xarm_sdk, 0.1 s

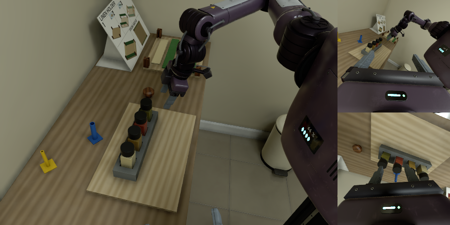R 336 -428 213, 27 -16 -95, -1 99 -17, 60. L 396 68 370, -18 -97 -16, -89 9 44, 110. Camera 473 238 805, -16 -70 -70, -99 16 7
right.set_servo_cartesian([336.2, -427.8, 213.3, -170.0, 15.1, -176.7])
right.set_gripper_position(465)
left.set_servo_cartesian([395.6, 67.7, 369.8, 110.5, -62.2, -28.6])
left.set_gripper_position(850)

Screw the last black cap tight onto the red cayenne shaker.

finish()
